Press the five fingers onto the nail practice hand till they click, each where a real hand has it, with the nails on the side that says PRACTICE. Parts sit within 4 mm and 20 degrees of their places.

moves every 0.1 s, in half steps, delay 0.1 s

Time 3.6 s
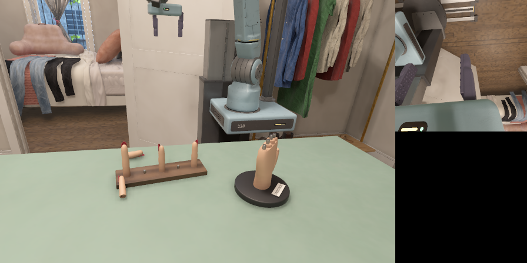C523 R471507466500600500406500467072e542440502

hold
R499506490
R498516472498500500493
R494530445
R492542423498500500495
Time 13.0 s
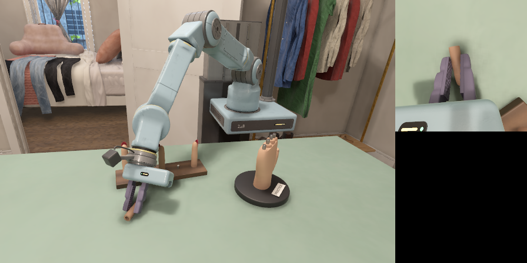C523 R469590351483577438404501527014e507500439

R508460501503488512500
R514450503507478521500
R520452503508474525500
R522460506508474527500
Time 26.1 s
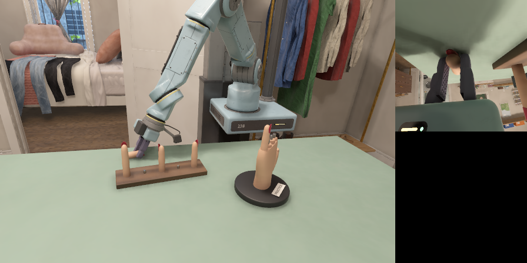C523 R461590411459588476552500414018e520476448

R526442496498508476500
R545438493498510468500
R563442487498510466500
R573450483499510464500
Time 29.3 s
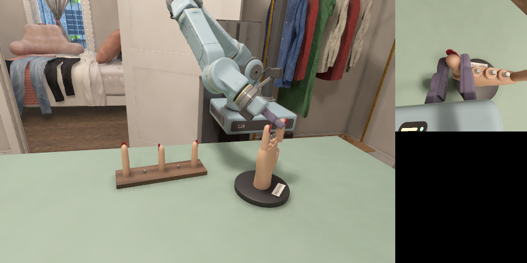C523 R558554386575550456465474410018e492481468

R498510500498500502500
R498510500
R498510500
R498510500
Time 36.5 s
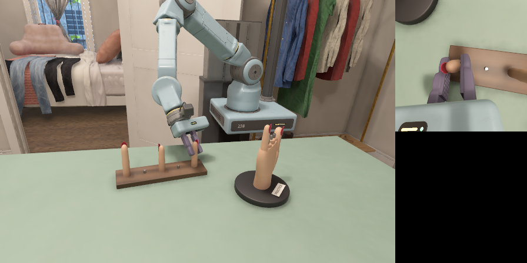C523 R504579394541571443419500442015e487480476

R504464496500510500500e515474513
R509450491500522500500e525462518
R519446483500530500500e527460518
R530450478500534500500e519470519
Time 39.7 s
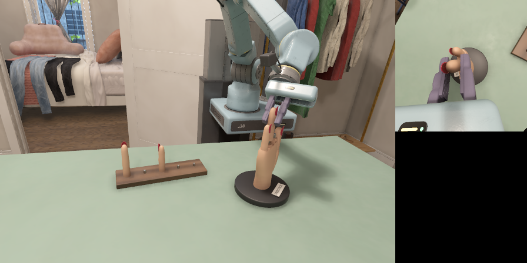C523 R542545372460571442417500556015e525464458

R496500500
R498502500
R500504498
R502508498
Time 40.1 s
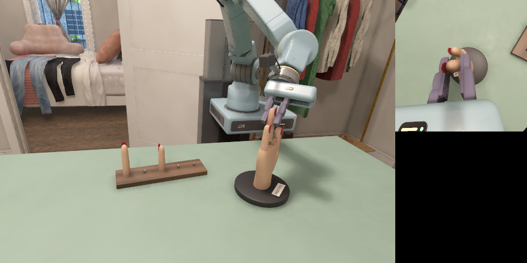C523 R542546371460571442417500556015e525464458

R500508500
R500510500
R500512500
R500512500e495510492
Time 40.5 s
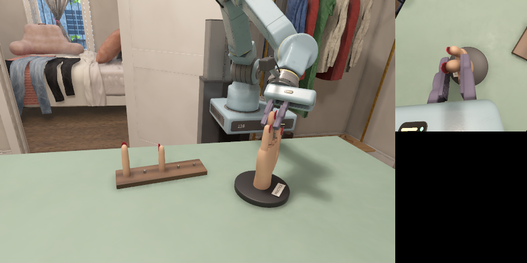C523 R542548371460571442417500556015e525465457

R500514500
R500518500
R500524500
R500502498500500500500
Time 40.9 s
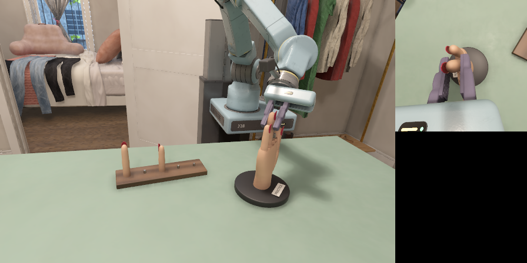C523 R542548372460570441417500556015e524466456

R500502498502500500500
hold
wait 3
R500500500500500498500
R500498500
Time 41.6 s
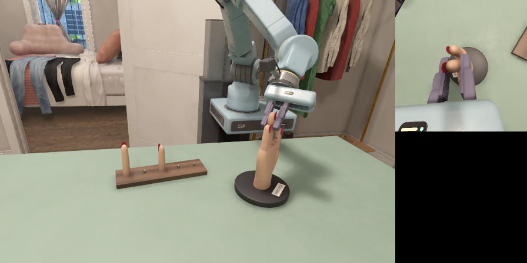C523 R542548372460571442417499556015e525465457

hold
hold
R500498500500500498510
R500498500500500498507
hold
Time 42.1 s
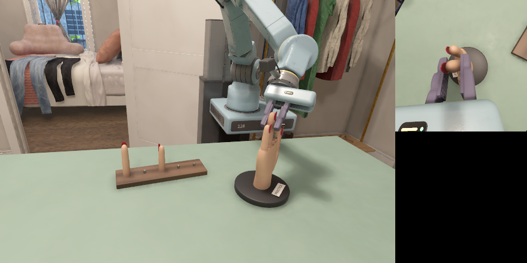C523 R542548372460571442418500557022e525465457

R500500500500500500500
R502496504
R505488510
R508476523
R511466537500502500500
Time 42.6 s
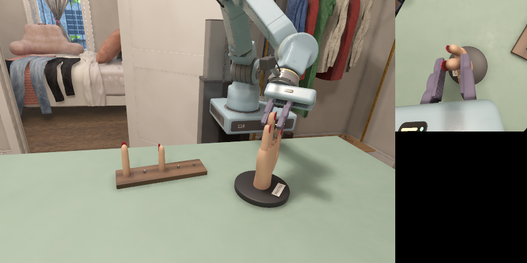C523 R543546373460571442417500557022e526463459

R496468554500512500503e515462545
R465482568500524500500e510464549
R438494578500532500500e512464553
R432500583500534500500e512468551
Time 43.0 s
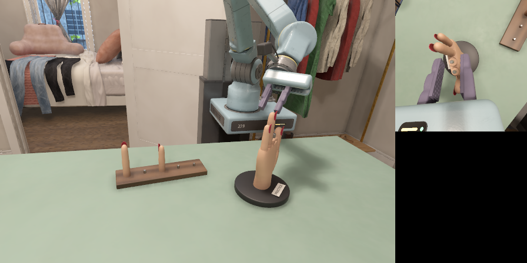C523 R538540386453571447425500566025e529454470

R430504579502536500503e511474543
R427510571502538500500e506482532
R428522549500538500500e494500506
R426540523500538500500e476520474
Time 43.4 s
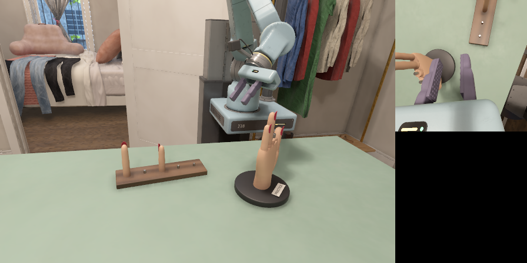C523 R523542402441571461445500583028e530451477

R426554495500536500500e464540447
R427564479500536500500e459554433
R430568473500536500500e459562429
R430568469500534500500e463566431
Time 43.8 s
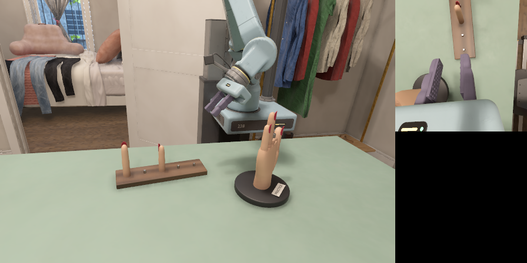C523 R508554401433571479470500595028e521461464

R430568469500534500500e467568435
R430568471500536500500e468572440
R442558474500530502500e476564450
R459540483500520502500
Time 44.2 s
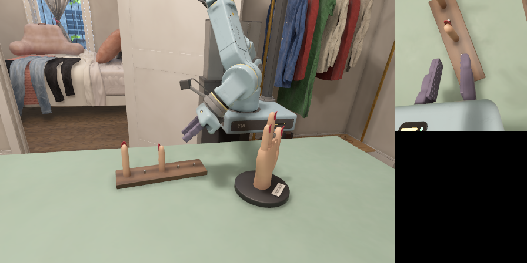C523 R491570394430571499498499600028e515476451

R475524490500512500500
hold
R498502498
hold
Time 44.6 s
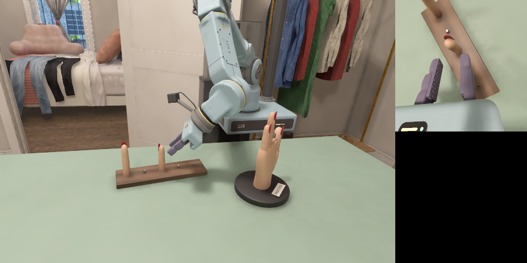C523 R488573392430571503503499600028e514480448

hold
R496506500500502500500
R488512501
R480522501500502500500
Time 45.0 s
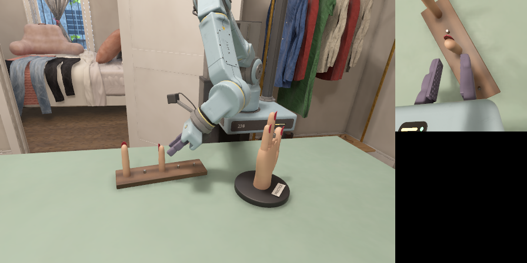C523 R486575392430571503504499600028e513481448

R474528502498502500500
R474528498
R478522496
R484514497
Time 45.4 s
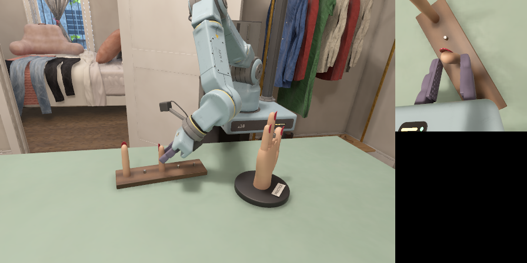C523 R482580392430571503505500600028e510485447

R490508499500500500492e490510499
R496504498e492508499
hold
hold
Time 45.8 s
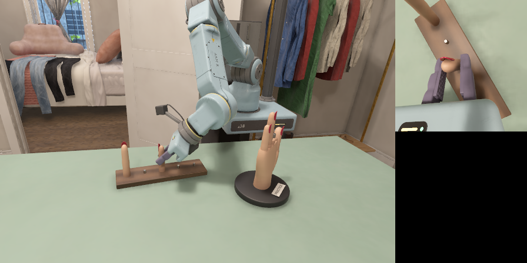C523 R480581392430571504505500600020e509486446

R500498498500500500479
hold
hold
hold
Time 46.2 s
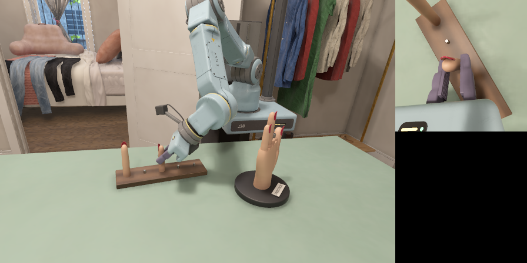C523 R480581391430571504505500600016e509486446

hold
hold
R500492502
R502482500500498500500
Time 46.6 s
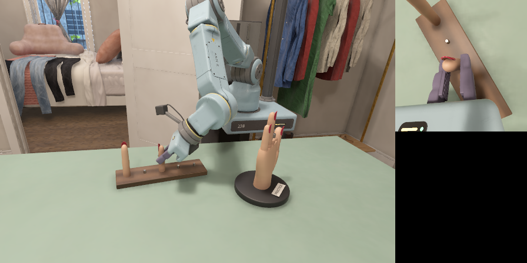C523 R480580391430571504505500600015e509486447

R512468497500488500500
R522460496500476500500
R531460494500468500500e502462532
R532466494500464500500e498468532
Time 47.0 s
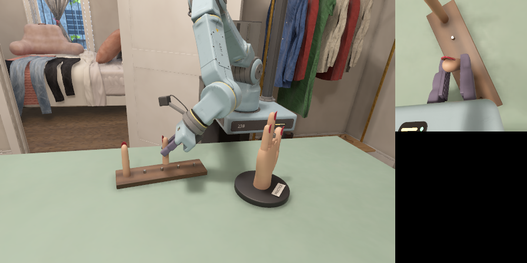C523 R485572390430571492489500599015e510479452

R532474494500462500500e496472532
R531480494500462500500e494476530
R531484494500462500500e492480527
R531484492500462500500e492482527
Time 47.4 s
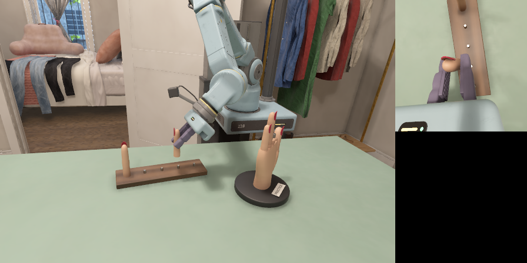C523 R492568389435571473462500592015e509473458

R532484494500462500500e490482529
R532484494500462500500e490484529
R532484494500462500500e488486531
R532484494500462500500e488486531
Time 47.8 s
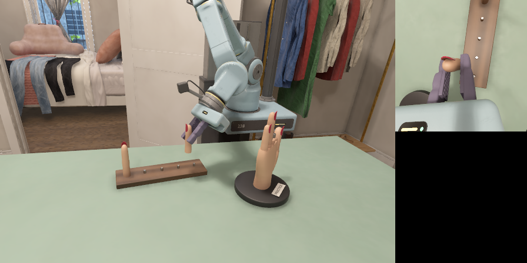C523 R499564388445571456437500578015e507470464

R532482494500462500500e486486531
R532484494500462500500
R532486496500462500500
R534484497500462498500
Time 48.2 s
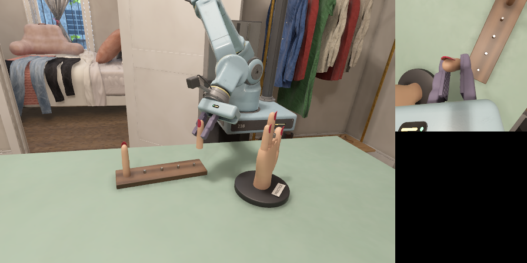C523 R506561387460571442418499557015e504468470

R534482497500462498500
R532484496500462500500
R534484497500460500500
R534484497500462500500e484498525
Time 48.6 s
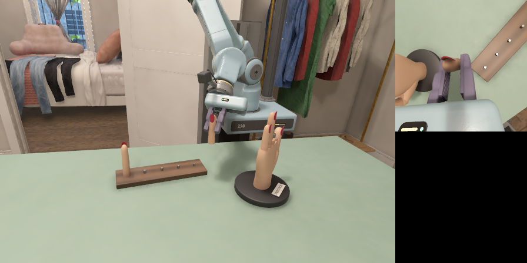C523 R514557386478571433405499530015e502466476

R534484497500462500500
R534484498500462498500
R534484498500462498500
R534484498500462500500
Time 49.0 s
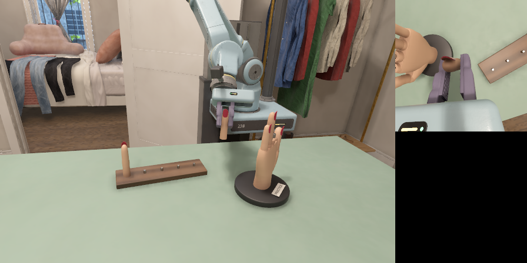C523 R521553386498571430400500502015e501464480

R534484498500462500500
R536484499500462500500
R534484500500462500500
R536482501500462500500
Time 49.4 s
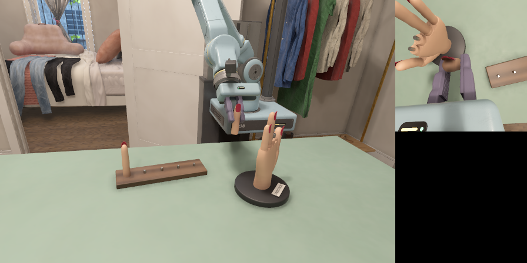C523 R529550386518571432404499474015e506461481

R534484500500462500500
R534484500500462500500
R534484500500462500500
R534484502502462500500
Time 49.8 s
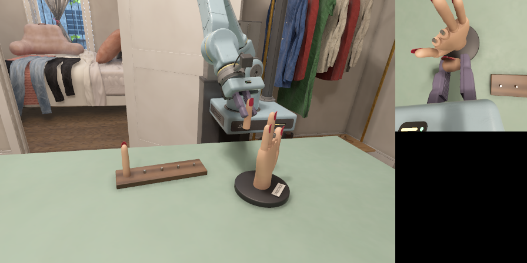C523 R536546386537571440415499447015e512458479

R534486500502462498500
R534486498500462498500
R535492493500462500500
R537498485500462500500
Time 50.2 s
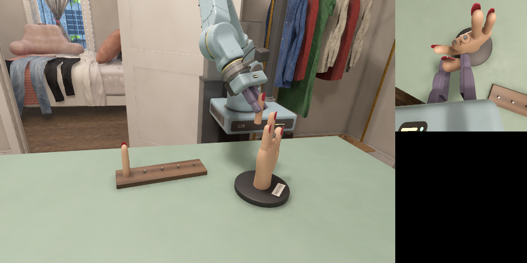C523 R544543385552571454434500425015e513459475

R536506475500462500500
R534510470500464500500
R530510474500472500500
R519506483500482500500
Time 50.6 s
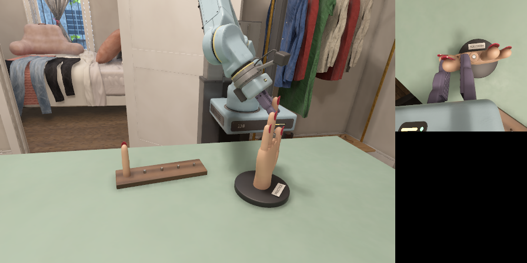C523 R551545380563571469455500411015e513465465

R509504493500490500500e493516485
hold
hold
hold
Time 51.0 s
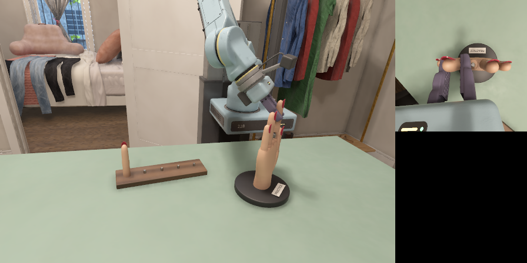C523 R552546379564571471459500409015e512467463

hold
R500502500500500498500
R500504498500498498500
R500508498500498498500
R500510500
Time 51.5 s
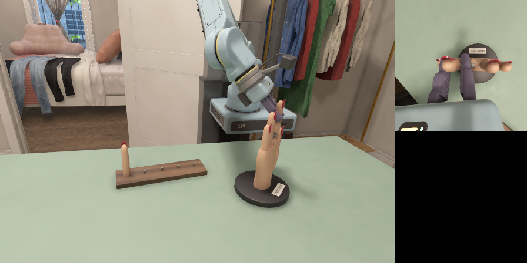C523 R552546379565571472460501408015e511468462

R500506502
R500502504
hold
R498500500
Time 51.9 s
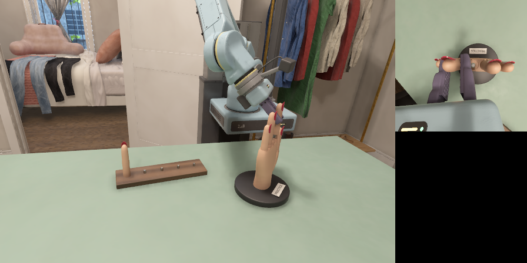C523 R552547379565571472460501408015e511469463

R498502498
R500504498
R500508500
R502510500
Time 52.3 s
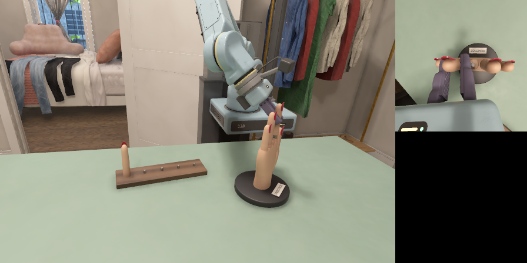C523 R552548379565571472460501408015e511469462

R502512500
R502510500
R500512500
R500512500
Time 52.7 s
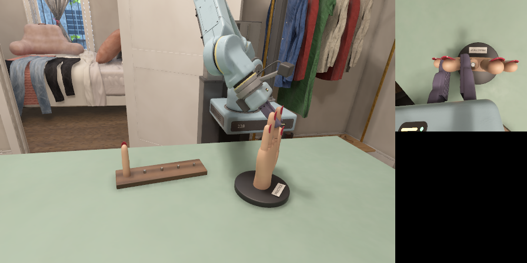C523 R552550379565571472460501408015e510470461

R502516500
R502522500
R500500498500500500500
hold
